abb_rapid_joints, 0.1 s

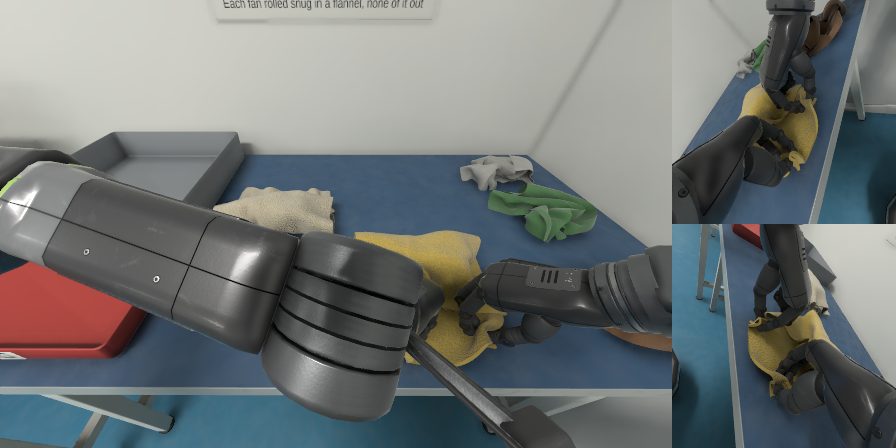R joints 121 78 -80 137 -83 64 -168, 422 -200 795, 1 1 -100, 64 77 1, 9, tips 16 36 123, 24 61 125, 6 60 124, -10 41 62, -21 40 56. L joints 130 15 -87 124 74 -73 73, 411 -85 803, 0 1 -100, -74 67 0, 0, tips 16 -42 122, 29 -53 125, 2 -53 124, -10 -43 56, -22 -42 51. Torso joints 66. Base. Head 0 20. Camera 281 -1 1117, 74 0 -67, 0 -100 0
T_ROB_R: MoveAbsJ [120.9,78.1,-80.3,137.4,-82.8,63.9,-168.2], vmax, fine, tool0;
T_ROB_R: g_MoveTo 9.1;
T_ROB_R: Set_thumb [15.7,36.4,122.8];
T_ROB_R: Set_index [23.6,61.3,125.0];
T_ROB_R: Set_middle [5.8,59.9,124.1];
T_ROB_R: Set_ring [-10.0,40.9,62.1];
T_ROB_R: Set_little [-21.2,39.6,56.3];
T_ROB_L: MoveAbsJ [130.2,14.9,-87.2,124.0,73.6,-73.4,72.9], vmax, fine, tool0;
T_ROB_L: g_MoveTo 0.0;
T_ROB_L: Set_thumb [15.5,-41.7,122.3];
T_ROB_L: Set_index [29.2,-52.8,125.0];
T_ROB_L: Set_middle [2.4,-52.7,123.9];
T_ROB_L: Set_ring [-10.4,-43.2,55.9];
T_ROB_L: Set_little [-21.9,-42.1,51.0];
Set_torso [66.1];
Set_base [0.0,0.0,0.0];
Set_head [0.1,19.9];

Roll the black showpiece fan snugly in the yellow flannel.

T_ROB_R: MoveAbsJ [120.7,78.2,-80.5,137.5,-82.5,64.2,-168.8], vmax, fine, tool0;
T_ROB_R: g_MoveTo 0.0;
T_ROB_R: Set_thumb [17.7,58.0,113.8];
T_ROB_R: Set_index [21.1,46.7,120.6];
T_ROB_R: Set_middle [5.8,48.8,119.6];
T_ROB_R: Set_ring [-10.0,40.8,60.0];
T_ROB_R: Set_little [-20.8,39.8,56.0];
T_ROB_L: MoveAbsJ [130.3,14.8,-87.2,124.0,73.6,-73.5,73.0], vmax, fine, tool0;
T_ROB_L: Set_thumb [19.5,-69.6,107.9];
T_ROB_L: Set_index [20.2,-38.2,117.7];
T_ROB_L: Set_middle [5.2,-38.6,116.3];
T_ROB_L: Set_ring [-10.6,-43.4,55.6];
T_ROB_L: Set_little [-21.2,-41.3,51.6];
